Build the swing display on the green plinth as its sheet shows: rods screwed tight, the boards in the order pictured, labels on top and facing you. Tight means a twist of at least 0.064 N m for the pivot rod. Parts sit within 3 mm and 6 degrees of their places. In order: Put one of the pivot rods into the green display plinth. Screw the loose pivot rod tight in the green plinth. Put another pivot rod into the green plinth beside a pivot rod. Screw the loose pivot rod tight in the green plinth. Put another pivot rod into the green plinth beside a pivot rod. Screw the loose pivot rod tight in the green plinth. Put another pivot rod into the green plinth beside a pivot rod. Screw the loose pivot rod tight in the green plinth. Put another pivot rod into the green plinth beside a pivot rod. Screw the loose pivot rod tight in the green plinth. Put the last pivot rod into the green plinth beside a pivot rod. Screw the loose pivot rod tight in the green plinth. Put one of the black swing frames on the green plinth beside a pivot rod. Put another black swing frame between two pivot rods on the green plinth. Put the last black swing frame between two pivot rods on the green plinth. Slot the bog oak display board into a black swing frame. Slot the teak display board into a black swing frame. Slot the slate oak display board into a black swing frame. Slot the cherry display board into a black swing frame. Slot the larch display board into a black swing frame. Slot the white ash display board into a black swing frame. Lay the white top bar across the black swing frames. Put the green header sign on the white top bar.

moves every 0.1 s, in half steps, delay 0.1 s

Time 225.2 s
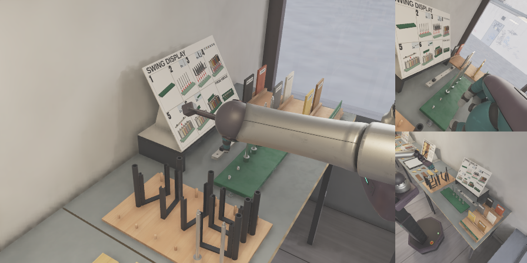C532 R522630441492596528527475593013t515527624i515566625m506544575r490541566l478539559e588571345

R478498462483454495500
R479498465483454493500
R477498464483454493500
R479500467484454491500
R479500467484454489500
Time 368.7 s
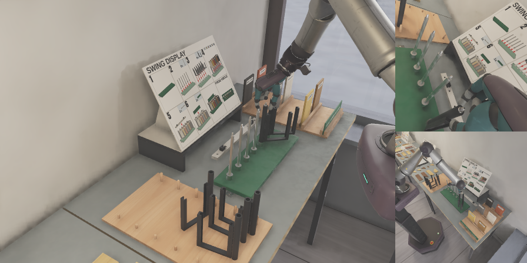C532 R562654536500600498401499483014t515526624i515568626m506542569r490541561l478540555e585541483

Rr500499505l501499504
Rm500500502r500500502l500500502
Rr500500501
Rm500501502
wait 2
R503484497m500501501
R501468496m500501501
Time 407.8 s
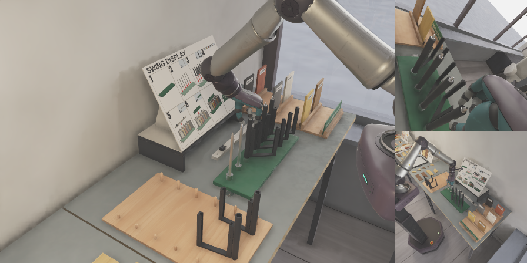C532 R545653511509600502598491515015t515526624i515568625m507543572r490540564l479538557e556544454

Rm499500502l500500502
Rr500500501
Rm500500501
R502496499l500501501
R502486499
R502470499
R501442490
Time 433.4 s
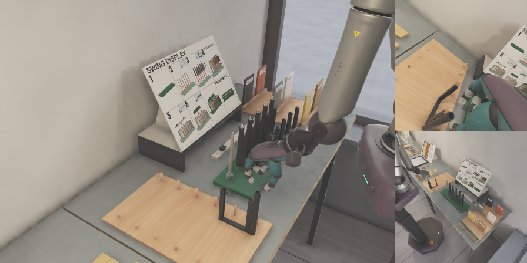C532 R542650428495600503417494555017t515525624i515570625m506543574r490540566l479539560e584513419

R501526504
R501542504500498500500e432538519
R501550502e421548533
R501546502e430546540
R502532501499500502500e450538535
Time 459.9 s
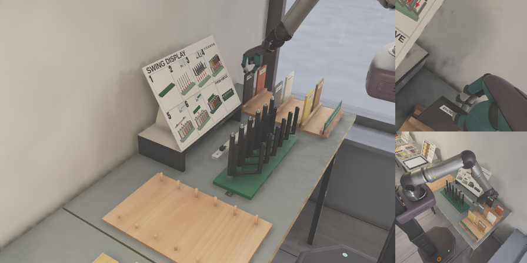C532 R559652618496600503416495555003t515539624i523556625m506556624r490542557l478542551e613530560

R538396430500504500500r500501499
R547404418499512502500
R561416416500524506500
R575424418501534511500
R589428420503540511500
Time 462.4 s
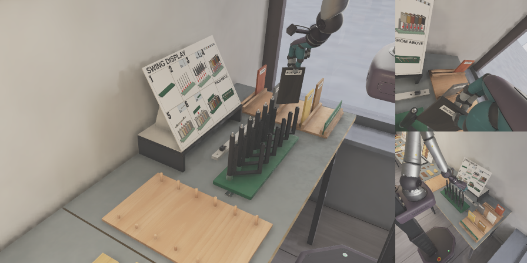C532 R586624551495600504480495598003t515539624i523556625m506556624r490542556l478542551e595493489

hold
hold
hold
R502500501500506500500
R502502501498512499500
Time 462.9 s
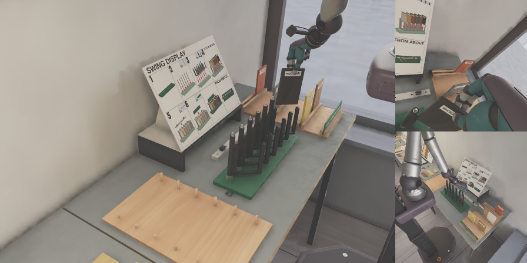C532 R586624551494600504481495598003t515539624i523556625m506556624r490542556l478542551e594493489

R502504499498518499500
R503504497498520499500
hold
hold
hold
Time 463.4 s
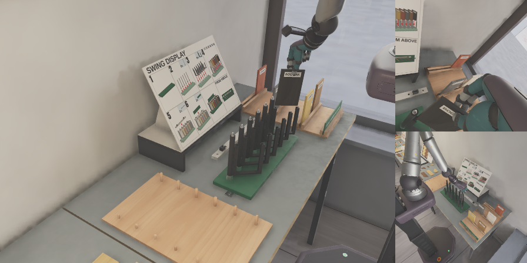C532 R586625550495600503491496600003t515539624i523556625m506556624r490542556l478542551e592496482

hold
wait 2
R504498501
R506498502
hold
hold
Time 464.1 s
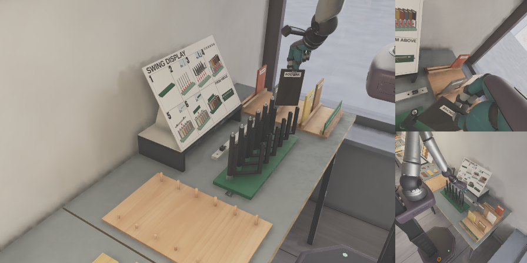C532 R586625550495600503491496600003t515539624i523556625m506556624r490542556l478542551e592496482

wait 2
R502502501
R502506501
R500508500
R502510501
R504508499
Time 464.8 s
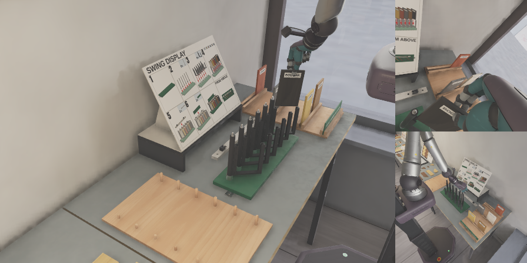C532 R586626550495600504491496600003t515539624i523556625m506556624r490542556l478542551e590497483

R506508500
R508508500
R508508500
R506510502
R504508501
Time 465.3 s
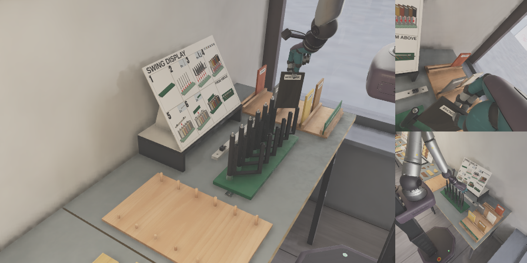C532 R586628550495600504491496600003t515539624i523556625m506556624r490542556l478542551e589498485

R502506501
hold
Rt501518493i498489495
hold
hold
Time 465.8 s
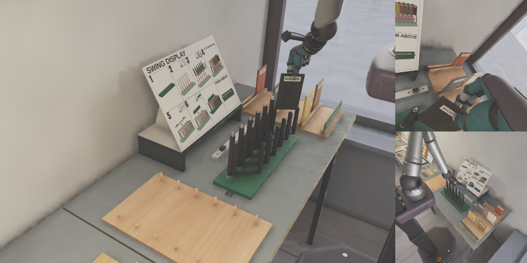C532 R586629550495600504491496600003t515538624i523556625m506556624r490542556l478542551e588499486

R500508500501500498500
R496516499501500496500
R492530500502500492500
R492540500502498492500
R494556500504494495500
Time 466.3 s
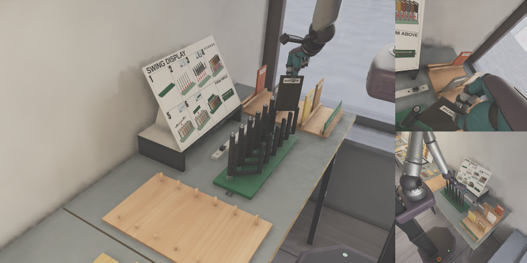C532 R585632550498600504491496600003t515538624i523556625m506556624r490542556l478542551e584504483

R500570500504492499500
R504578499503490503500
R506578500503490505500
R504568499
R502558499
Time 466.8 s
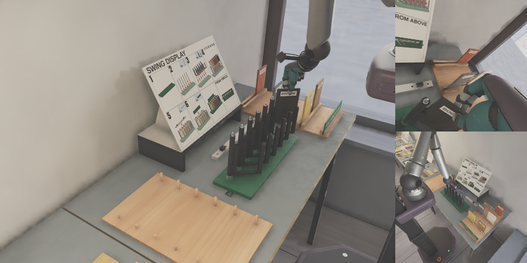C532 R585646550498600507485493599003t515538624i523556625m506556624r490542556l478542551e574518492

R502544499
R502532501
hold
hold
hold
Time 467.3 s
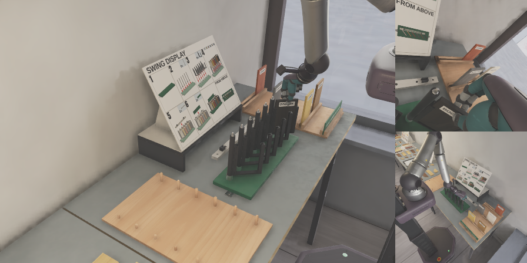C532 R585654550497600507484493599002t514538624i523556625m506556624r490542556l478542551e571524495

hold
R502502501t500510497i499495498m500495498
Rt500499500i500499500m500499500
Rt500498500i500502500m500502500
Rt500496500i500504500m500504500
Ri500504500m500504500
Rr500500501
Rt501498500m500502500r500498503l500500503
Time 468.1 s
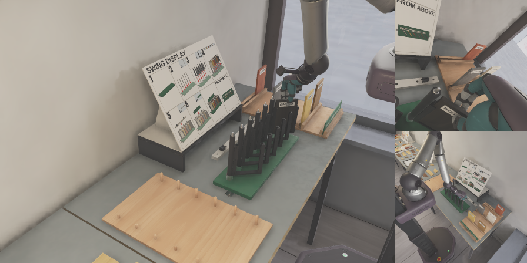C532 R585655550497600507484493599011t514534624i523560625m506560625r490542556l478542551e571525495

Ri501501500r500498506l500499504
Ri501501500r500499504l501497504
Rt500499500l501498504
Ri500501500r500500502l500499504
hold
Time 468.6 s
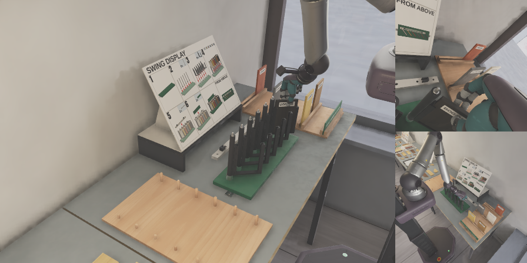C532 R585655550497600507484493599015t515532624i524561625m506562625r490541562l479539557e571525495

Rr500500502l500500502
Rr500500502
R504496499r500500502
R504486501r500500502
R504472501
R510446509
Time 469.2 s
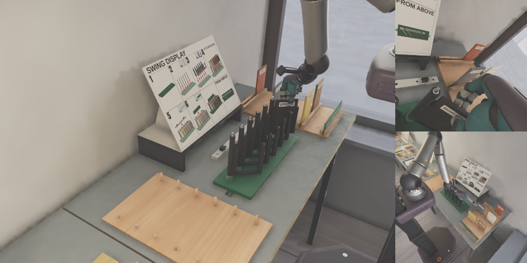C532 R585654550497600507484493599015t515532624i524562625m506562625r490540566l478539559e572523495

R520428523t500497500i500503500m500503500
R541428550500496500500
R555442573499492498500m500503501
R551462586494480492500
R534476589489472486500
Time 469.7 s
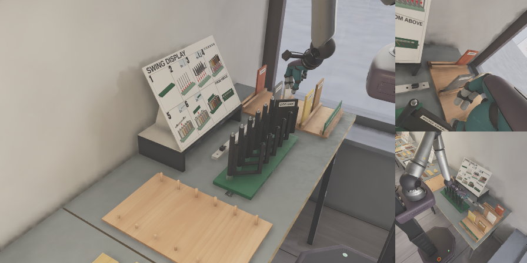C532 R591641558498600506482493598021t515529624i524565625m506565625r490540566l478539559e581509506

R515486588487466480500
R507490588485466475500
R506492592486466471500
R511494597488464471500
R528494600492462477500
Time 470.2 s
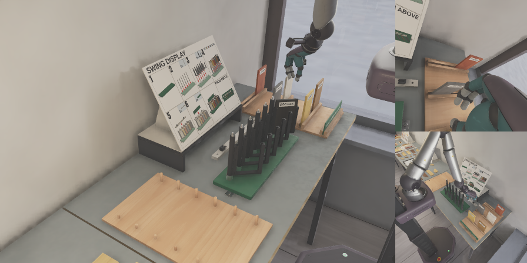C532 R594639576513599497460508591021t515529624i524565625m506565626r490540566l478539560e594504524

R550496598496458486500
R574498581499458502500
R589500560504460516500e655494611
R595500539505464526500e665500597
R596502522503466532500e667510583
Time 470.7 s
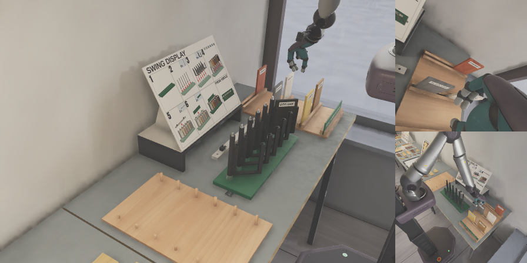C532 R607639593518598501436511576021t515529624i524565625m506565626r490540566l478539560e621502546

R593502517500464534500e665518570
R590506521499464533500
R587514538499470525500
R583524556497478516500
R572540565498486506500
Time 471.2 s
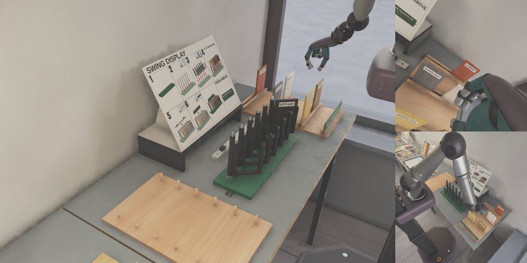C532 R624641600498600504419496559021t515529624i524565625m506565626r490540566l478539560e648508558

R561554562
R538556541
R519548520
R507528506
hold
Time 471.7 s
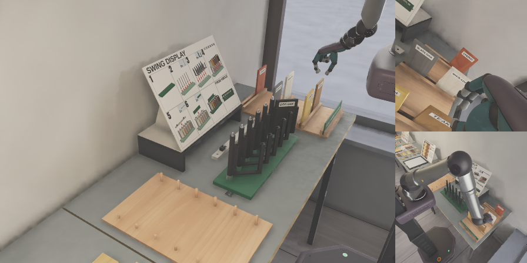C532 R634651610496600502417496555021t515529624i524565625m506565626r490540566l478539560e652519565

hold
hold
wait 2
R499498496
R498498493
hold
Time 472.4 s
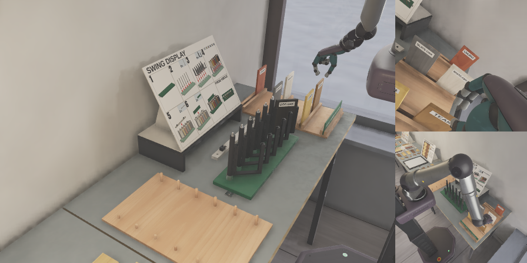C532 R634652610496600503417495555021t515529624i524565625m506565626r490540566l478539560e652519565

hold
R499498496
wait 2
R499510496500498500500
R499522496
R499538496
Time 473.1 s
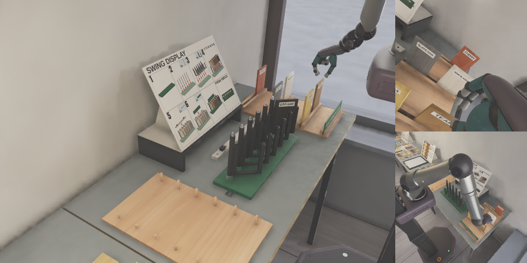C532 R633653609496600502416496555021t515529624i524565625m506565626r490540566l478539560e652521566

R499546498500498500500
R499546498
R499536498
R501522496
hold
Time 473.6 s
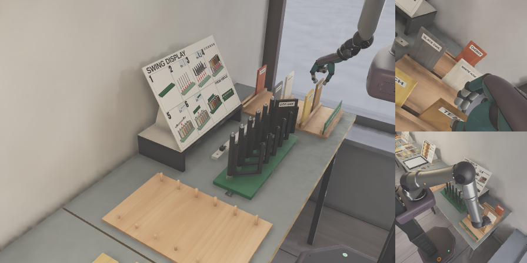C532 R633661609496600502416496554021t515529624i524565625m506565626r490540566l478539560e652528569

hold
Rt500505501i500497501m500494500
hold
Rt500505500i500495500m500494500
Rt500506500i500493500m500494500
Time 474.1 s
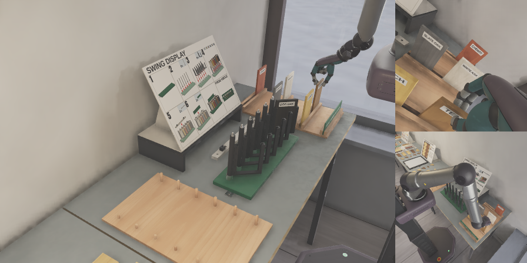C532 R633662609496600502416496554012t515533625i524562626m506559626r490540566l478539560e653528569

Rt500506500i500494500m500494500
Rt500505500i500494500m500494500
Rt500500499i500493499m500499499
Rt501511496i499495498m500495497r500500499
Rt502520492i498493496m499492495r500500497l501500497
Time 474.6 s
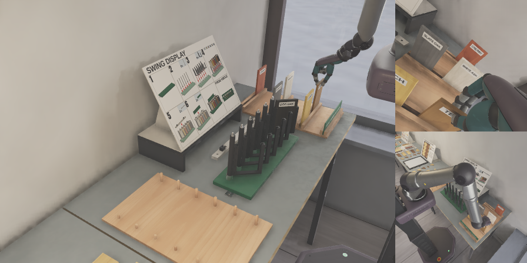C532 R633662609496600502416496554004t515535625i524554626m507555626r490540566l478539559e652528569

Rt503527489i497491495m499489494
Ri498490496r500500497
Rt503524490i498489496r500500497l501500498
Rl501500498
Rr500500497l500500498
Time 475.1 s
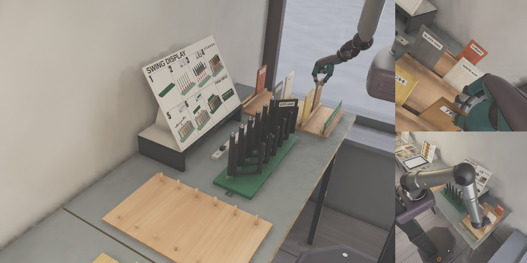C532 R633662609496600502416496554002t515538624i524555625m507555625r490540561l479539555e653528569

Rl500500498
Rr500501497l500500498
hold
R501490498l500501498
R501480498r499501498
R499456498
R499428496
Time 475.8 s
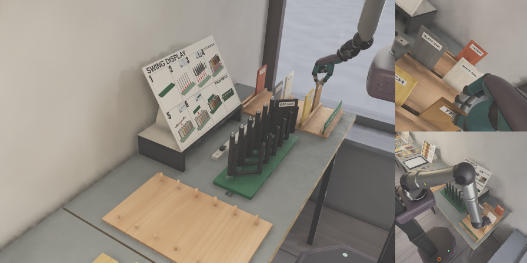C532 R633660609496600502416496554002t515538624i524555625m507555625r490541557l479540552e652526568

R496398493r500502499l500501499e494416457
R494378486
R487370473
R477372460
R465380444
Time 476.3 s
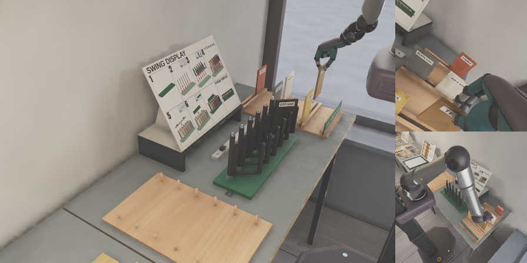C532 R632639607496600503416495554002t515538624i524555625m507555625r490543556l478541551e649506557

R452390431
R446404423499508502500
R437420423499522504500
R429434423500534508500
R418444423503540511500
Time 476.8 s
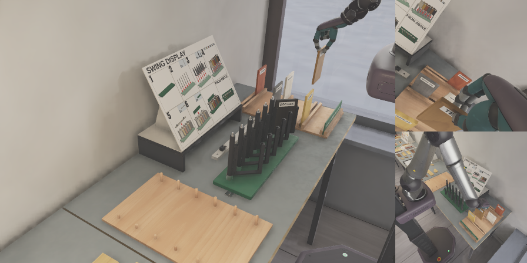C532 R621618594495600503420494560002t515538624i524555625m507555625r490543556l478541551e644489537

R414452418503542511500
R414460412503544511500
R422468406500544506500
R437476404499544504500
R449482405496542499500
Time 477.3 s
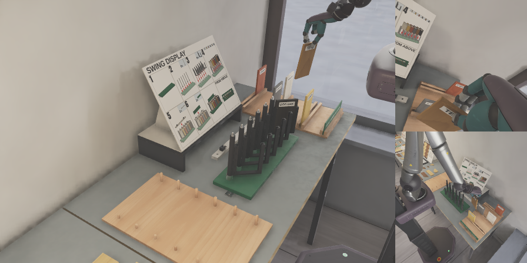C532 R603609577490599507442488580002t515538624i524555625m507555625r490543556l478541551e634480518

R462488411494538498500
R468490417492536498500
R474492426492534498500
R476492432492534498500e471494416
R478496435492534498500e472498419
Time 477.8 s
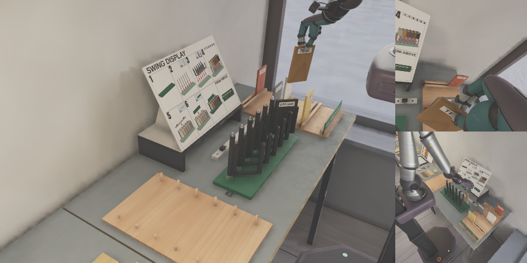C532 R595607560493600506465492593002t515538624i524555625m507555625r490543556l478541551e626477499

R470496433494530500500e471502416
R455498420496524501500e472506410
R445506413e468512417
R445528417498508499500
R455548434
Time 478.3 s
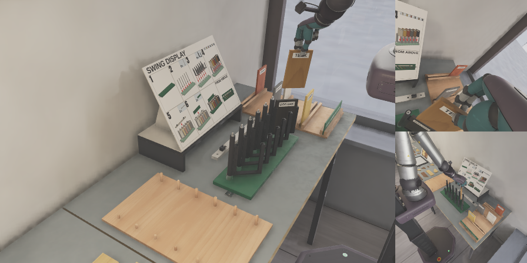C532 R587607545494600504481495598002t515538624i524555625m507555625r490543556l478541551e619479483

R466564459
R473568479
R479560492
R484548497
R487536496
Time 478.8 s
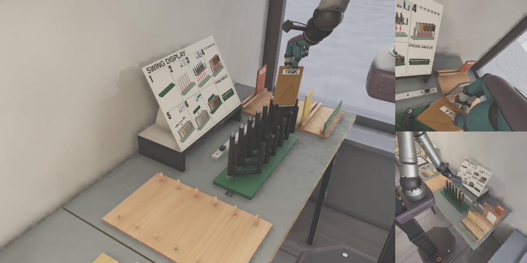C532 R580619537495600504482495598002t515538624i524555625m507555625r490543556l478541551e602487481

R490526497
hold
R500506500
hold
hold
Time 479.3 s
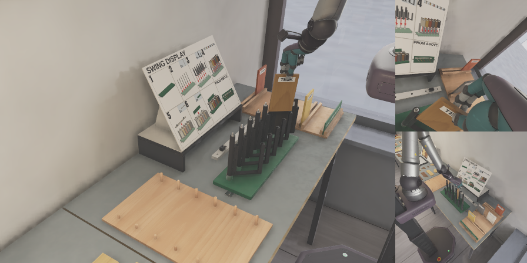C532 R578624537494600504482496598002t515538624i524555625m507555625r490543556l478541551e598490482

hold
hold
Rt504524490i497488495l500501500
R505498504
R507498506
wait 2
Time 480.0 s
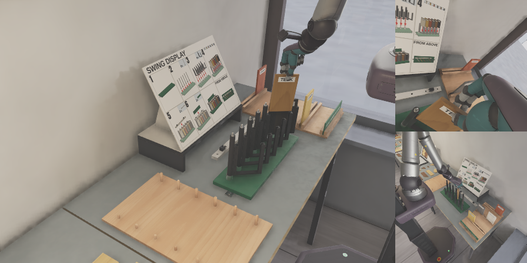C532 R578624537494600504482496598002t515538624i524555625m507555625r490543556l478542551e598490483

hold
hold
R503504503
R502508507
hold
hold
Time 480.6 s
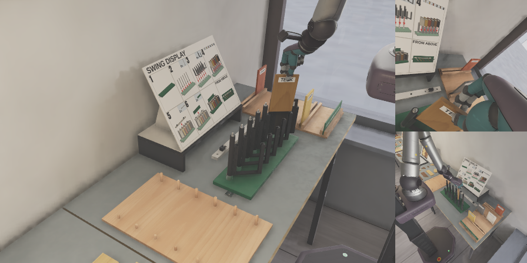C532 R578625538495600504482496598002t515538624i524555625m507555625r490543556l478542551e597491484

hold
hold
hold
R502502501
R501506502
R503510503
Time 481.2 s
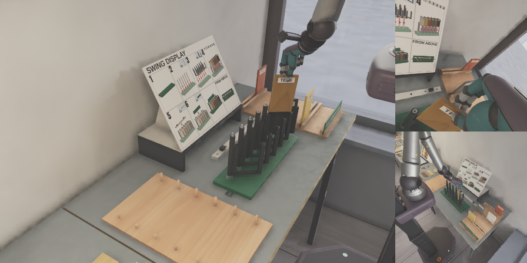C532 R578625538494600504482496598002t515538624i524555625m507555625r490543556l478542551e596492485

R506510502
R508510502
R508510500
R506510500
R506510500
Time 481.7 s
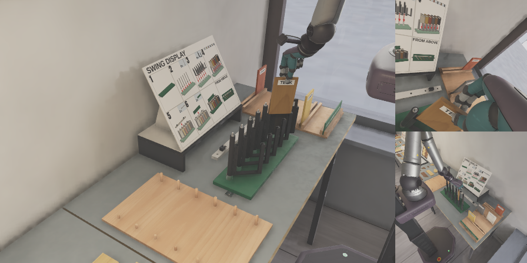C532 R578628539494600504482496598002t515538624i524555625m507555625r490543556l478542551e594493486

R504506501
hold
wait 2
R500508500501500498500
R496518499501500496500
R492530498502500492500
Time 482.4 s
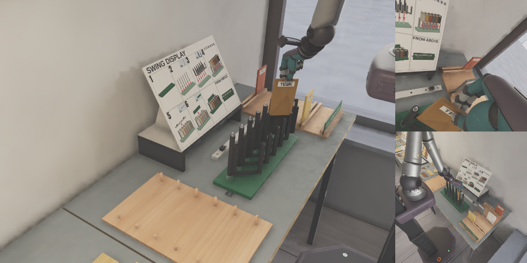C532 R578629539495600504482495598002t515538624i524555625m507555625r490543556l478542551e592495487

R490540497502500492500
R495554496502502494500
R499570498
R503578497
R502578499500502500500
